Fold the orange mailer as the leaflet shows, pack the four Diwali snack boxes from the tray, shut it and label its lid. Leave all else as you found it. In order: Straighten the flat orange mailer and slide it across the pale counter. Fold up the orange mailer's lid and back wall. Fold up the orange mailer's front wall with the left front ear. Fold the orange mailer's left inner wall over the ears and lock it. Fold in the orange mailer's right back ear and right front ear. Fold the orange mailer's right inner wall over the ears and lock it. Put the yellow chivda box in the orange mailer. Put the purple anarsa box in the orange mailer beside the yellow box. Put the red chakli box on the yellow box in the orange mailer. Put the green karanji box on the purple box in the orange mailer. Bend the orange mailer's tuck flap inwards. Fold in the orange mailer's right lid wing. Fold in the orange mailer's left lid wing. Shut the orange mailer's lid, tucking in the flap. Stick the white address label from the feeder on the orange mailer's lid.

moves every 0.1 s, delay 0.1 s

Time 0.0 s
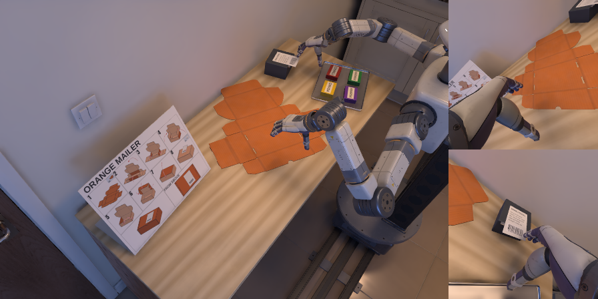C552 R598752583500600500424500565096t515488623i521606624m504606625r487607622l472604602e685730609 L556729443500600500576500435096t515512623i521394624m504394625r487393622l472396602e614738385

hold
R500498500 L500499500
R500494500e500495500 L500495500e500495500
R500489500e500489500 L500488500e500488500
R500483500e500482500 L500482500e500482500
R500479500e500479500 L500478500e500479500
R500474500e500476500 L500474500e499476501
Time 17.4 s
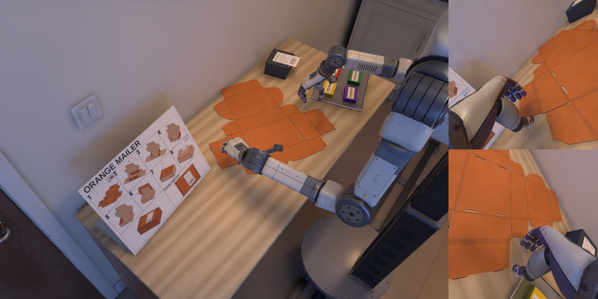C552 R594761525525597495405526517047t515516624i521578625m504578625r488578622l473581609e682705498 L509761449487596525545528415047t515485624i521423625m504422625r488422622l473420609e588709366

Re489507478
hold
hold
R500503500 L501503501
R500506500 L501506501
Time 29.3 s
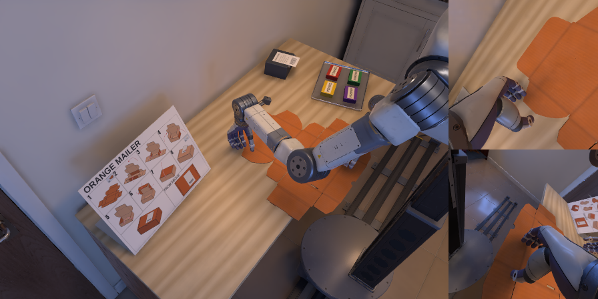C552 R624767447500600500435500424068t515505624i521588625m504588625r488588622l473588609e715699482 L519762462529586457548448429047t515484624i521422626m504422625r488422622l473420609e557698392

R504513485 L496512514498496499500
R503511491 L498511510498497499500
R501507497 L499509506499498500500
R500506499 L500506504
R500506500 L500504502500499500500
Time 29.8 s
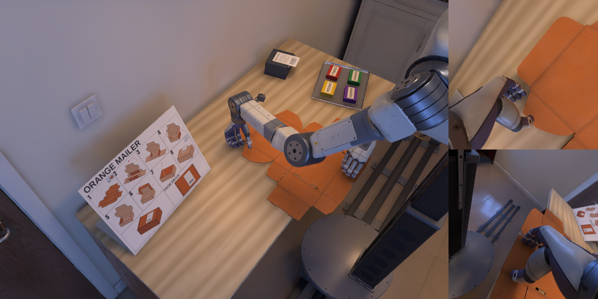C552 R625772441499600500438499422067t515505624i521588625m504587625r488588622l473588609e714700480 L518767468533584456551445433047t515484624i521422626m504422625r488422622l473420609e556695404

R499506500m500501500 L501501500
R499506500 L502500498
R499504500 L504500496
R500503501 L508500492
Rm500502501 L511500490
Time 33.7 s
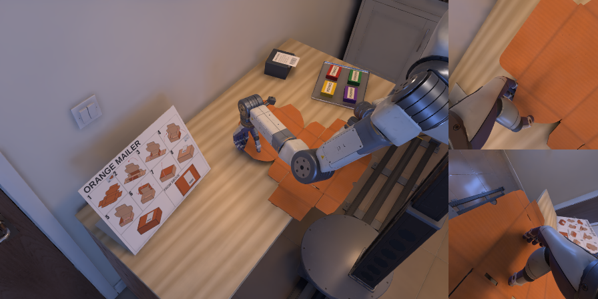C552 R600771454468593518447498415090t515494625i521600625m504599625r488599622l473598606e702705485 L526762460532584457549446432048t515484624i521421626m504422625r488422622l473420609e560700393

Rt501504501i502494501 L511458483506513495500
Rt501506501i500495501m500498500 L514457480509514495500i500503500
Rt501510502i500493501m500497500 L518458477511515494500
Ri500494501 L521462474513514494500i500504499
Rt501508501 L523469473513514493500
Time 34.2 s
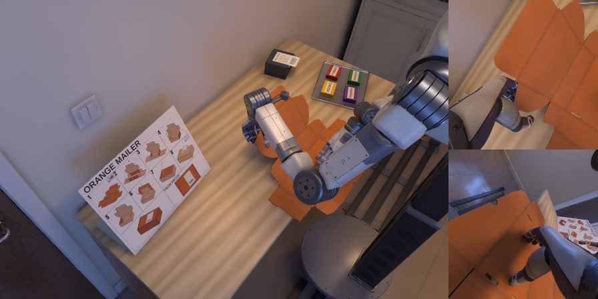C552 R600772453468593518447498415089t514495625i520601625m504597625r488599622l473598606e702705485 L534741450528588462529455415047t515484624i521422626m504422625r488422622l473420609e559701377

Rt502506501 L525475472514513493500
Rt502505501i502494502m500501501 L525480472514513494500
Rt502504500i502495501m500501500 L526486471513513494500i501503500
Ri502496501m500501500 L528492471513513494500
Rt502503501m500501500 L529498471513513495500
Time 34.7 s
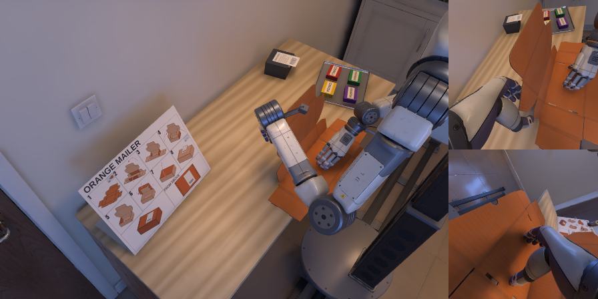C552 R600772453469593518447499415089t513495624i519601624m504597626r488599622l473598606e702705485 L548730436530593477504475403047t515484624i521422625m504422625r488422622l473420609e565700355

L530502471514514496500
L528506475514514497500
Rt502502500 L525510481514514498500i500501500
Rt502503500 L519513487512512499500
Rt502505501 L514512492510510499500e517497489
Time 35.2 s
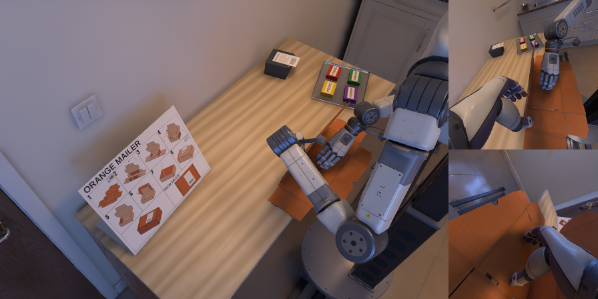C552 R600772453468593518447498415090t513494624i519601624m504598626r488599622l473598606e702705485 L563732424531595493479500402046t515484624i521425625m504422625r488422622l473420609e578695335

Rt502504501 L507512497507507499500i500499500e512501496
L502514503505504499500
Rt502503501 L498520508505501498500i500498500
L496527512507501498500
Rt502502500i502497501 L495532512509500499500
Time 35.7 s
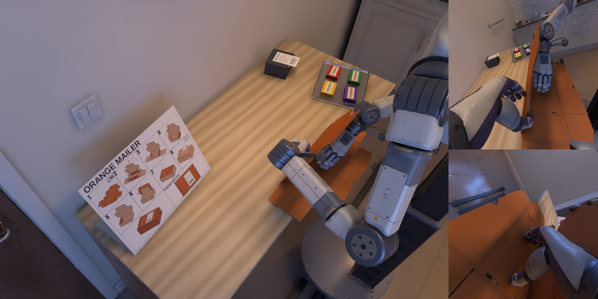C552 R600772453468593518447499415090t513494624i519601624m504598626r488599622l473598606e702705485 L566740425533594502471512405047t515484624i521423625m504422625r488422622l473420609e583695334

L494534510509498500500i500499501
L496531508508497501500
L496524505506497502500
L497516502504498501500
Li500502500
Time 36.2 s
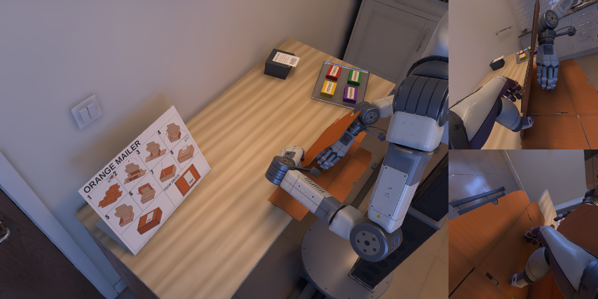C552 R600772454468593518447498415090t513494624i519601624m504598626r488599622l473598606e702705485 L564753429531594517474525407048t515484624i521420626m504422625r488422622l473420609e589699338

L495506502501500500500
L490510505502500500500i500503499
L482516507505500501500
L473522506507500501500i500503499
L467522499507498503500
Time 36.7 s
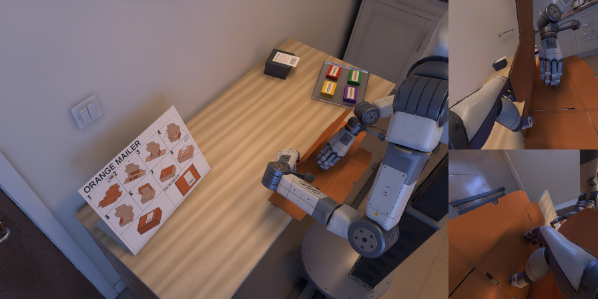C552 R600772454468593518447498415090t513494624i519601624m504598626r488599622l473598606e702705485 L560758431531593522475530408047t515484624i521422625m504422625r488422622l473420609e588701341

L465519488507494506500
L474513481508490508500
L488507480510488509500i500499500
L504502485511488507500
L517498490511489505500
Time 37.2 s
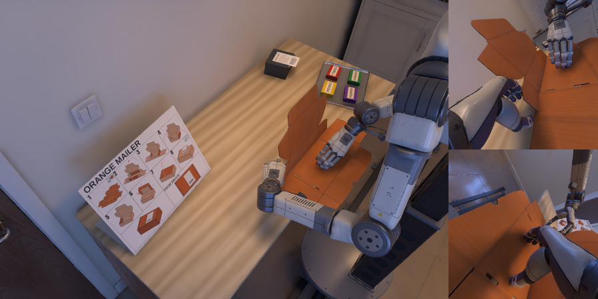C552 R600772454468593518447498415090t514494624i520601624m504598626r488599622l473598606e702705485 L548765426516590539483542411047t515484624i520422625m504422625r488422622l473420609e591702343

L526495498509490503500i501500501
L532493508507490501500
L530493515505491500500
L523496516502493500500
L511498510501496500500e515496500
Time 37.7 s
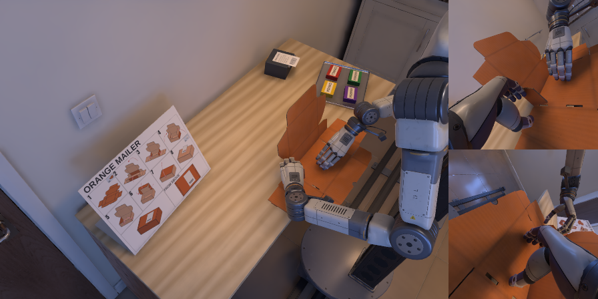C552 R600772454468593518447498415090t514494624i520601624m504598626r488599622l473598606e702705485 L561762428505585553497553415046t515484624i521423626m504422625r488422622l473420609e614701341

L498500499501498500500
L487500485502500501500
L482499473503501501500
L489498466505501501500
L505497465507501501500
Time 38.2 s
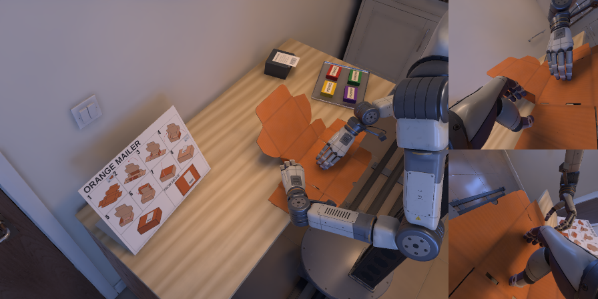C552 R600772454468593518447498415090t514494624i520601624m504598626r488599622l473598606e702704485 L559760422502583556498556417047t515484624i521423626m504422625r488422622l473420609e616699339

L522497465508500501500
L535496466509500500500e529482486
L543498470509500499500e529480486
L546502475509500499500e524480485
L548509484508499500500e519483488
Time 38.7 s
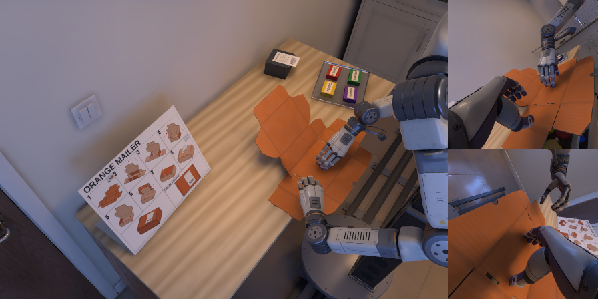C552 R600772454468593518447498415090t513494624i520601624m504598626r488599622l473598606e702704485 L574758405502574567497567426047t515484624i521422626m504422625r488422622l473420609e626692333

L550515491507499500500e516488495
L551519497506499499500e518495506
L549521503505499499500e519501515
L544521511504499499500e517505519
L540521518e513507521
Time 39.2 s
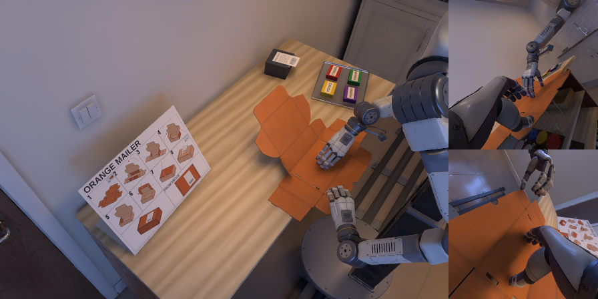C552 R600772454468593518447498415090t513494624i520601624m504598626r488599622l473598606e702705485 L600766402500566575499575434047t515484624i521422626m504422625r488422622l473420609e636687333

L529518520501500500500e509507518
L520513517e506505514
L510508511e503504508
L503504506
hold
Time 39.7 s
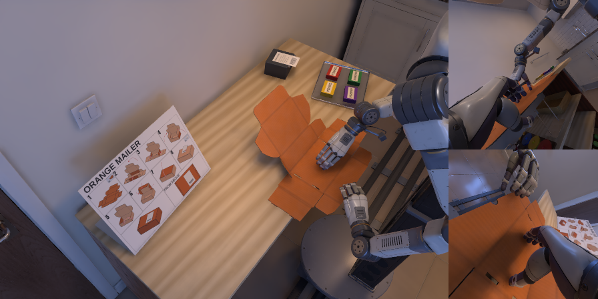C552 R600772454468593518447498415090t513494624i520601624m504598626r488599622l473598606e702704485 L612772410500564577499577436047t515484624i521422626m504422625r488422622l473420609e641690341

L498500500
hold
L498501501
R500513504503501496500 L496503505
R500513503501501495500 L493505510
R501514502500501494500 L490506515
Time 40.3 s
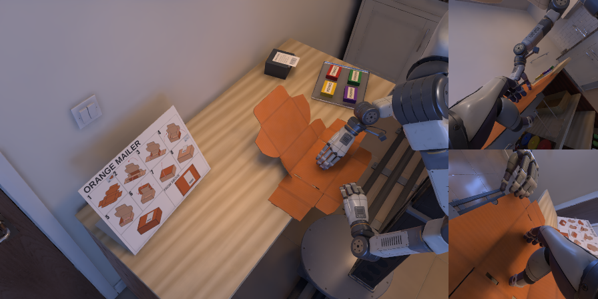C552 R600772454469593518447499415090t513494624i519601624m504598626r488599622l473598606e702705485 L612773410500564577499577436047t515484624i521422626m504422625r488422622l473420609e641690341

R502514502499500492500 L489503518
R503514501498500491500 L490493516
R504514500497500491500 L493482511
R505514500498500492500 L494473507500502500500
R506515500499500494500 L493467506500503500500e500485477
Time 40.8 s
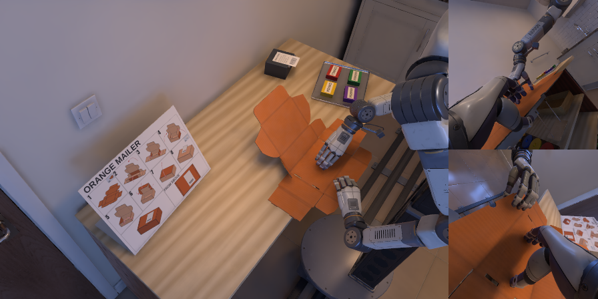C552 R600772453477596512447498415091t511493623i518600624m504598626r488599622l473598606e699705486 L608771417500565576499576435048t516485624i521422626m504422625r488422622l473420609e641691343

L487466510500504500500t499497500e487487469
L481468515500505500500t498495500e476492469
L475476520501505500500t497494500e472502481
L473483522501504500500t496493500
L474490521500503500500t495491499e482513504
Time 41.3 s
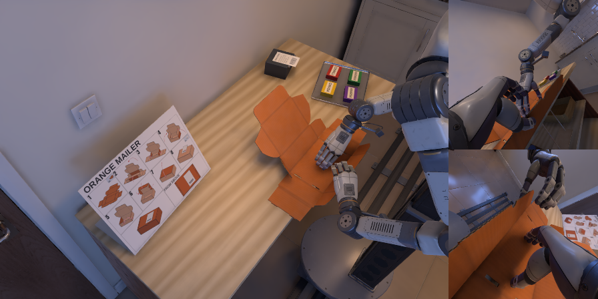C552 R601772453479597511446498416091t510493623i517600624m504598625r488599622l473598606e698705487 L602756423506565576495576436052t518489625i521422626m504422625r488422622l473420609e634687331

L480496517500503500500t495491499e487512508
L487499510t495490499
L493501504t494491499
L495502497500501501500t494493499
L494503492500502501500
